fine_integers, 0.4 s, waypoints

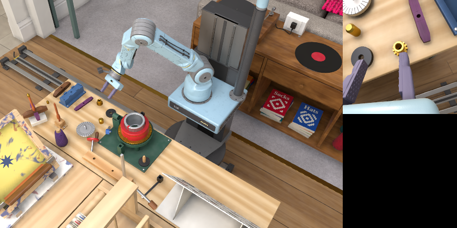R 394 -368 72, 77 -15 -62, -20 -98 -1, 52. Base. Camera 1235 607 1423, -53 -35 -77, -59 81 4
39417,-36804,7197,27484,-2833,13274,5174,0,0,0

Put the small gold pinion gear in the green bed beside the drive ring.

39348,-38420,4896,26867,-2715,14224,5174,0,-14,0
